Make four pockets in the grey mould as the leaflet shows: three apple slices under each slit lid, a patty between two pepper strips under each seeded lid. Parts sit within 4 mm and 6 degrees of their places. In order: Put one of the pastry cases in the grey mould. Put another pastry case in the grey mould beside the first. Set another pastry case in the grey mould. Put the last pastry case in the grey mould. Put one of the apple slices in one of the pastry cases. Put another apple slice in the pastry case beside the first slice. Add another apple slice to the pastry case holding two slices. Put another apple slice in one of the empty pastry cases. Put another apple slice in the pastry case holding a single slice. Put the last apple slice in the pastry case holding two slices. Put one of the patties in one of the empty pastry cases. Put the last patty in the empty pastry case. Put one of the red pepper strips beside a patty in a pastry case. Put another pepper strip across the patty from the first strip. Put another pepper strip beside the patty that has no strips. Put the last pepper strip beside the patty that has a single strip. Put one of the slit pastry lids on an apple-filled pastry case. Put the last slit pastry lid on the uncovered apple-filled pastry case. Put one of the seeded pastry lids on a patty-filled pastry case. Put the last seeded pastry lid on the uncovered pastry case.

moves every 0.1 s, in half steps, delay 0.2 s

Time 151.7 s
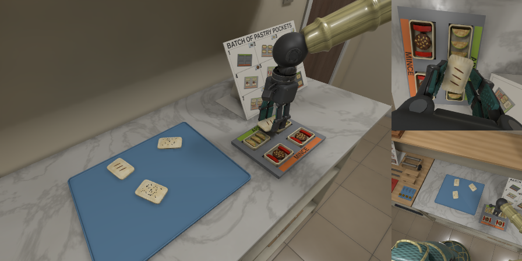C541 R562608387499600500454500589051e667496361

R518510516500490497500
hold
hold
hold
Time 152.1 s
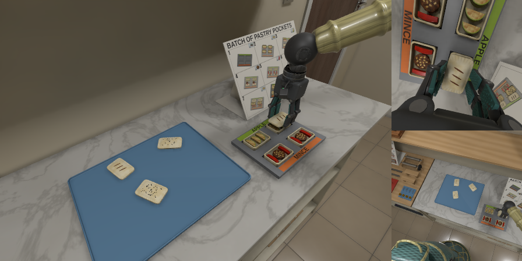C541 R572612394499600500440500580051e675501360

hold
R499510499
R496518498
R496518498
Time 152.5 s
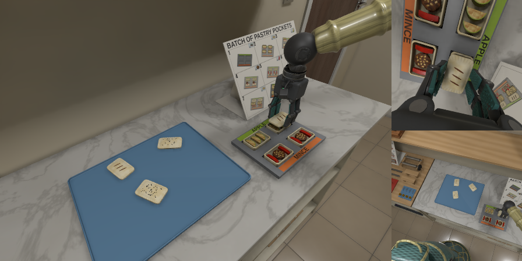C541 R572611394500600500440500580051e675501360

R497510500
hold
hold
hold
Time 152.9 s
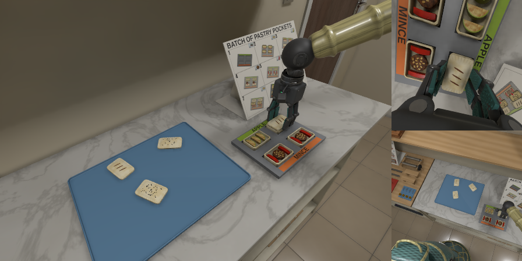C541 R571615394500600500440500580051e673502361

hold
R500500500500500500516
hold
hold
hold
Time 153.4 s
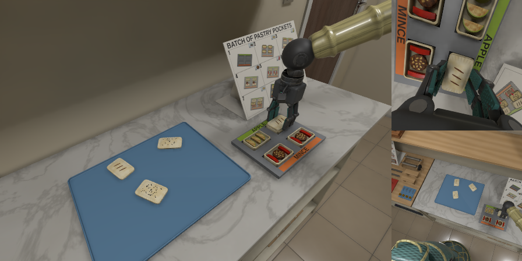C541 R571615394500600500440500580058e673502361

R499496499
R499484499
R493470495e509494495
R464470487500508500500e477484505
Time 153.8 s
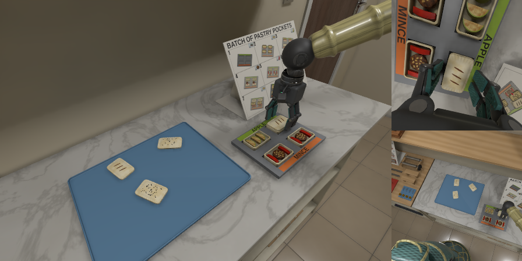C541 R571615394500600500440500580068e673502361

R429478478500518500500e436468515
R397488470500526500500e400460524
R380494463500532500500e381460524
R374496460500534500500e370464521
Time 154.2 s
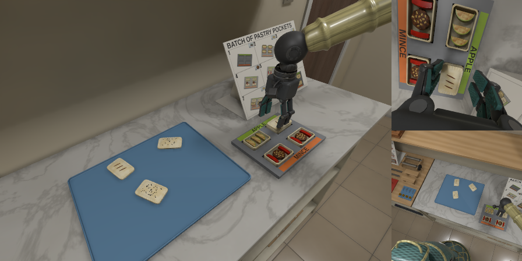C541 R561609391500600500448500585068e667498362

R374500460499536501500e370470515
R373500461500536503500e371476509
R374498463501536501500e372480503
R376498462500534500500e373484497
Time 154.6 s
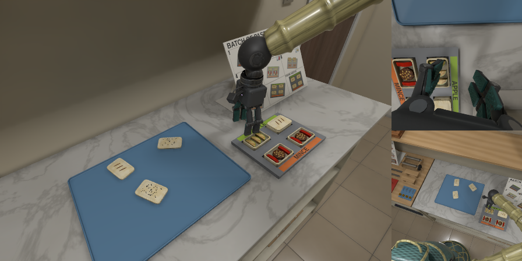C541 R534609383501600500471500596068e639490366

R373498461500534503500e373488491
R373500461500536503500e376492486
R374500463500536503500e378498482
R374500463500534503500e381502476
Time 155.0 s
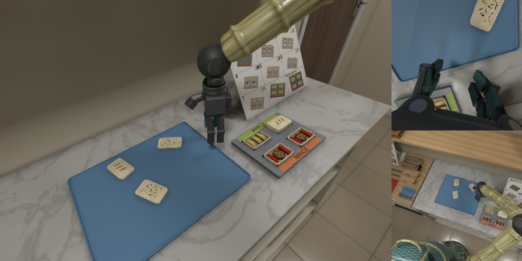C541 R507609375500600500497500600068e611486366

R374498463501534501500e381504470
R374498463500536500500e384510468
R373498461500536503500e386514463
R374500463500534503500e390518459
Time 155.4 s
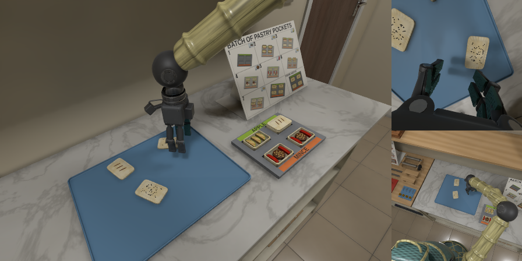C541 R480609366501600500523500597068e584486361

R374500463501534501500e390522454
R379502465501536501500e395528453
R388506466501534501500e403532453
R412512475500526503500
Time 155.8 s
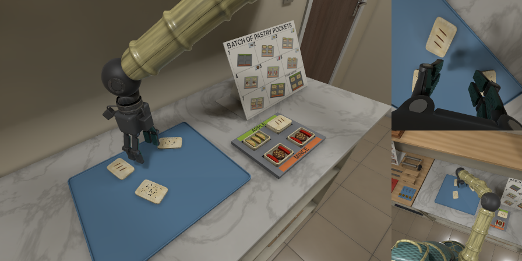C541 R453609358501600500548500588068e559490352

R440516484500516503500
R471512494501508501500
hold
hold
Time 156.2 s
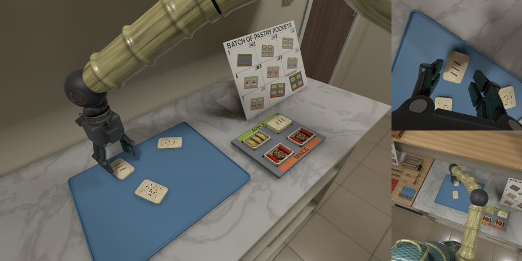C541 R436612353500600500562500578068e543497344

hold
hold
hold
hold
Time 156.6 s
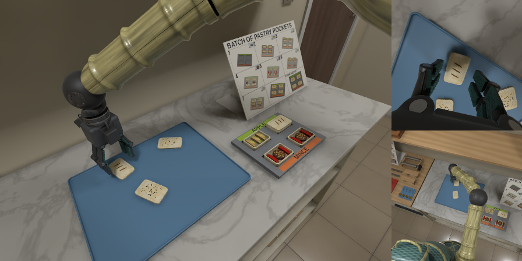C541 R435612353500600500562500578068e541498343

R501498501
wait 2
R500500500
hold
R500510500
R499530499
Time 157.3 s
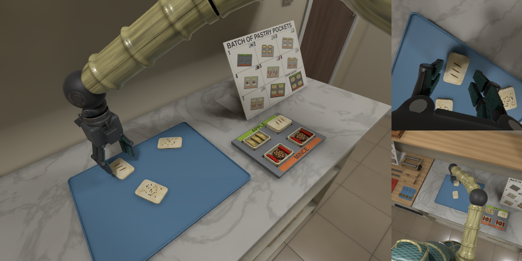C541 R436612353500600500562500578068e541497343

R497538497
R496532498
R499520499
R501512499
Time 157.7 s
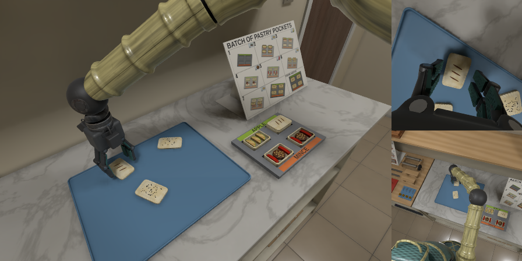C541 R435617353500600500562500578068e540500343

R501506499
hold
hold
hold
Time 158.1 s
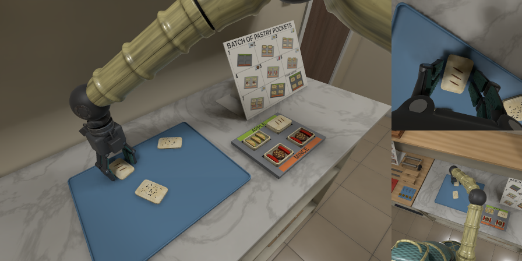C541 R435620353500600500562500578068e539502343

hold
hold
R499500499
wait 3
R500498500500500500484
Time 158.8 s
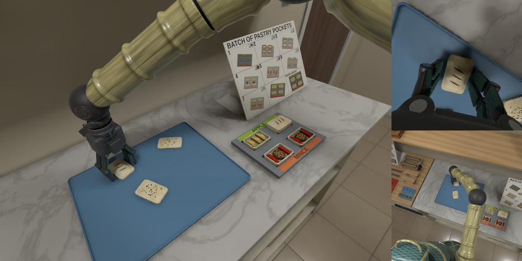C541 R435621353500600500562500578068e539502343

hold
hold
hold
hold
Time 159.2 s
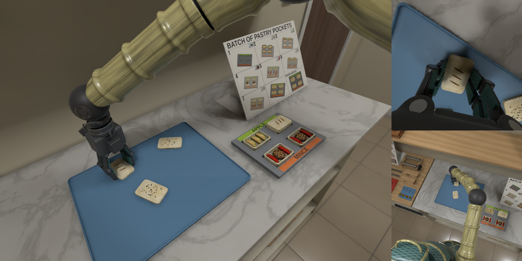C541 R435620353500600500562500578053e539502343

hold
R500480500e508494506
R506458500500498500500
R525446504500490500500
R552452510500480500500
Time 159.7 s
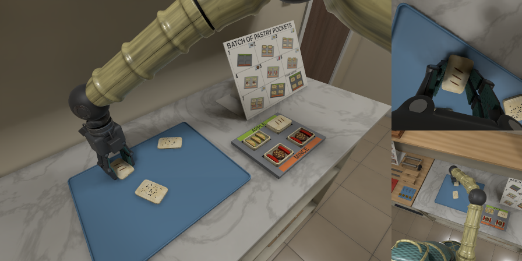C541 R435619353500600500562500578052e539501343

R583464517500470500500
R605480521499464499500e596466546
R616490524499462499500e605474550
R618498525500462500500e606478545
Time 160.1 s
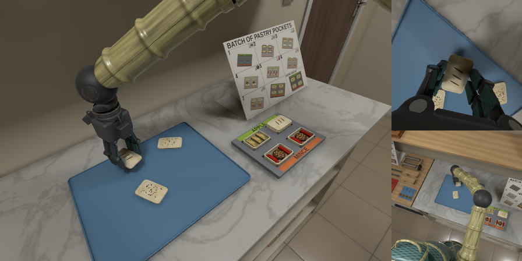C541 R446609355500600501551500586052e550492347

R616500524500462500500e604480540
R618500523500460497500e604486538
R618500523500460497500e607490535
R616502524499462499500e609496531
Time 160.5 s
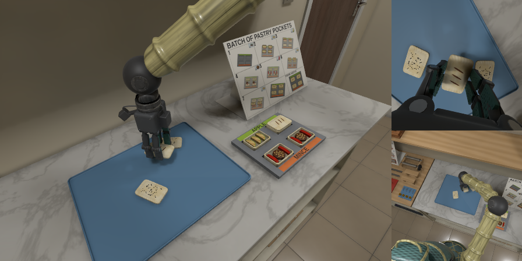C541 R471608360499600501525500597052e573486357

R616500524499462499500e613498527
R616500524500462497500e615502522
R616500524500460497500e617504518
R616500524499460499500e620508513
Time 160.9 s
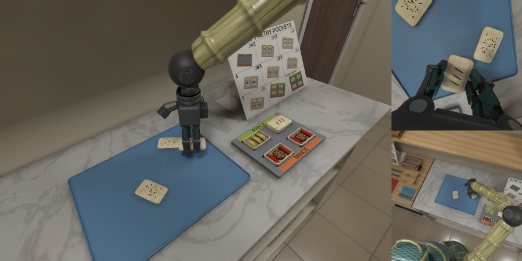C541 R496608365499600500496500600052e597485363

R619500524499462499500e623512507
R616500524501462499500e622516503
R612504522501462499500e619522500
R604508522500464497500e608526497
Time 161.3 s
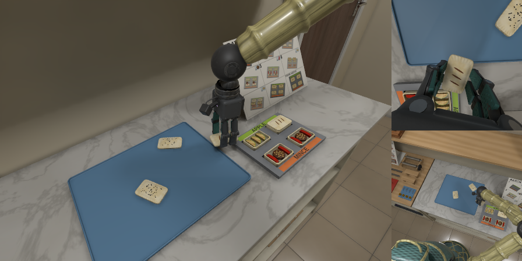C541 R521608370499600500467500594052e624486366

R581516518500472497500
R553518511500482497500
R527512506500492497500
hold
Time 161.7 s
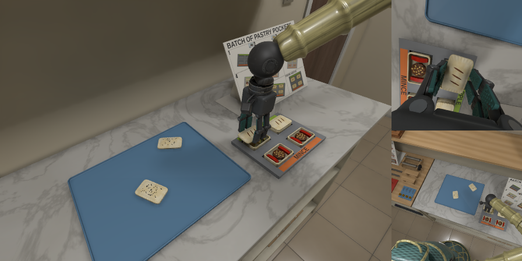C541 R543610375499600500444499583052e647491366

hold
R499500499500500500500
R500502500
R500508500
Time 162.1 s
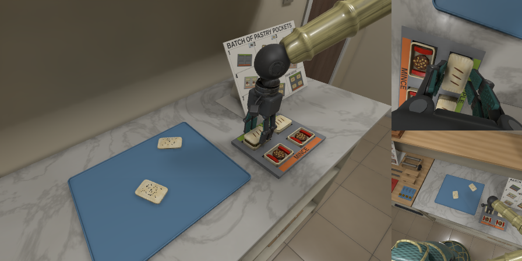C541 R546612375500600500441500580052e650492365

R499516499
R499516499
R500510500
hold
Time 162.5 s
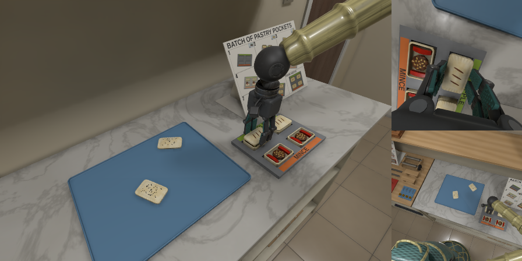C541 R546613375500600500441500580052e649493366

hold
R499500499
hold
hold
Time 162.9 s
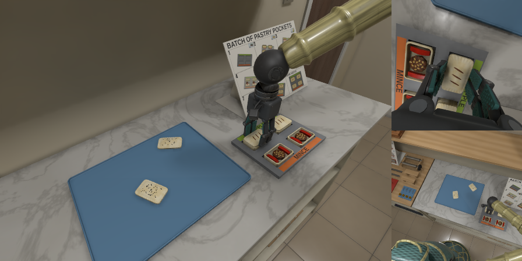C541 R546615375500600500441500580052e649494366

hold
R500498500500500500516
hold
hold
hold
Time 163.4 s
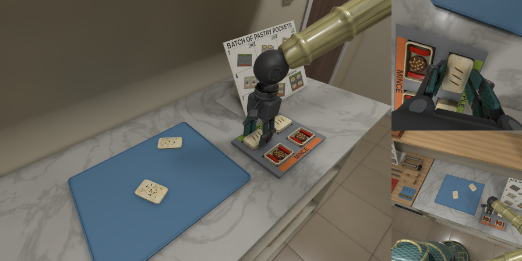C541 R546615375500600500441500580058e648494366

R499492499
R499476499e510496496
R486470499500502500500
R459476499500508500500
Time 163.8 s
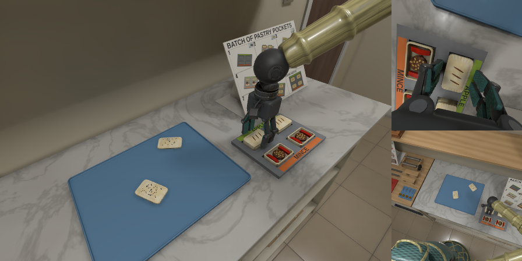C541 R546614375500600500441500580068e649493366

R429486502500516500500
R411494506500520500500e409488510
R404496504500524500500e403494510
R404498504500524500500e401496507
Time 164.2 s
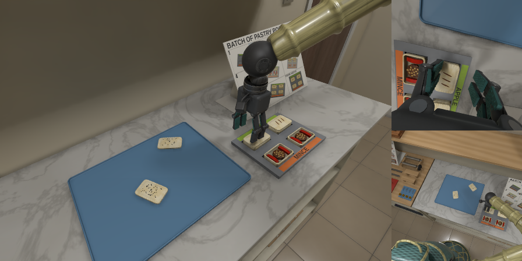C541 R536609376500600500447500585068e642490366

R401498504500524500500e401498504
R401500504500524500500e404500501
R401498504501524501500e407504498
R402498505501524501500
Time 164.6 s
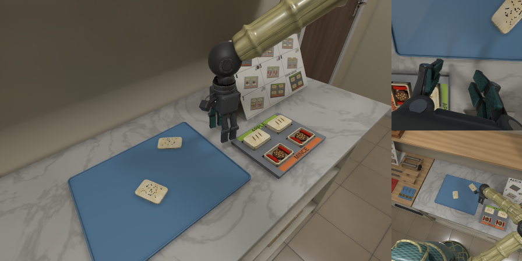C541 R515609377501600500464501593068e620489368

R402500505501524501500
R402500505501524501500
R404502504500524503500e416518490
R406506504500524503500e420524489
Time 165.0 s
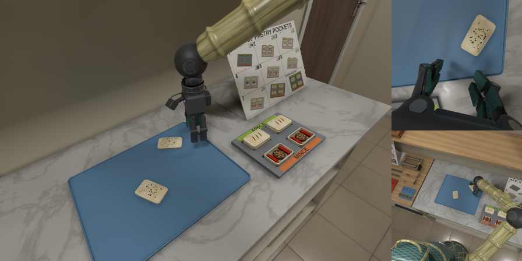C541 R493609378501600500481500598068e599490367

R423512505501520501500e428522490
R443516503501514501500e447520492
R469514501501508501500
R490506501
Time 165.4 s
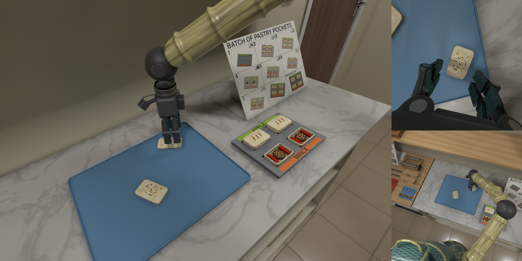C541 R475611379501600500497500600068e581495364

R499500501
hold
hold
R500518500
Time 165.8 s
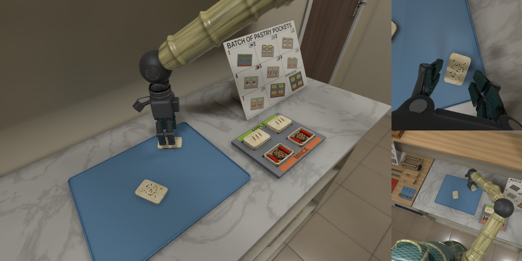C541 R472612379500600500500500600068e577496363

R500536500500502500500
R499538501
R499528501
R500514500
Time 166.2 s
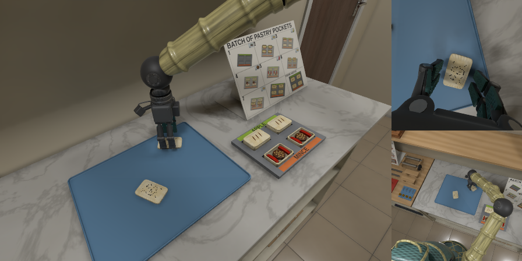C541 R472617379500600500500500600068e575498364

R500508497
hold
hold
hold
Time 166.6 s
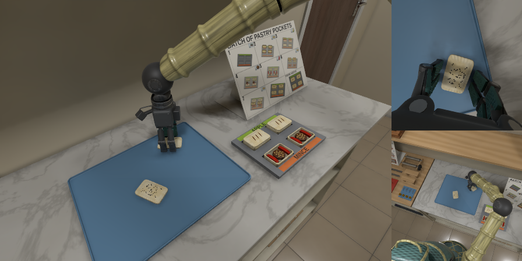C541 R472620379500600500500500600068e574500364

R500498500500500500483
R500500500
hold
hold
hold
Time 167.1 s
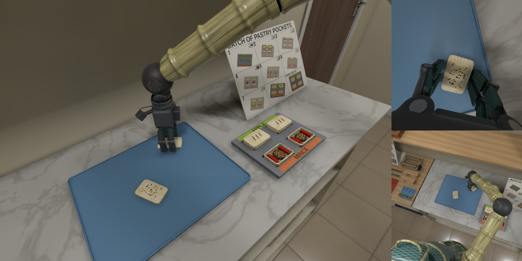C541 R472620379500600500500500600057e574500364

hold
R500478500e510494502
R504456499500498500500
R526446498500494500500
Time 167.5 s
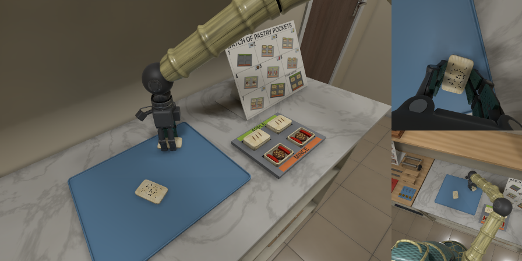C541 R472621379500600500500500600052e574500364

R552452498500490500500
R584466500500486500500e584466510
R606480498500484500500e603474515
R616490497500482500500e608478512
